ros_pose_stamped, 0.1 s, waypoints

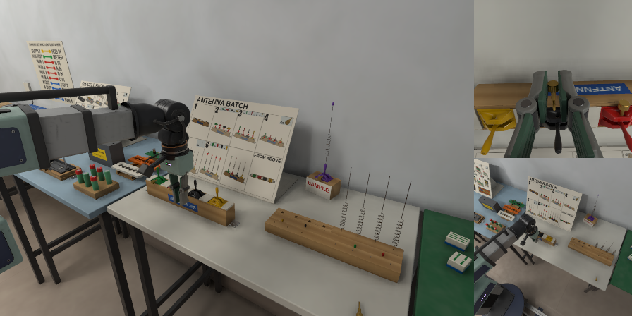R 177 566 77, 0 0 -100, -100 -1 0, 10. Base. Camera 665 128 476, -52 75 -41, 83 56 -2
pose: {position: {x: 0.1771, y: 0.5658, z: 0.0769}, orientation: {x: -0.710, y: 0.704, z: -0.002, w: 0.000}}
gripper: {position: 0.0102}
base: {forward: 0.0000, left: 0.0000, turn_left: 0.000}

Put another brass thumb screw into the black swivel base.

pose: {position: {x: 0.1745, y: 0.5748, z: 0.0704}, orientation: {x: -0.707, y: 0.707, z: -0.001, w: 0.002}}
gripper: {position: 0.0000}
base: {forward: 0.0001, left: 0.0000, turn_left: 0.000}
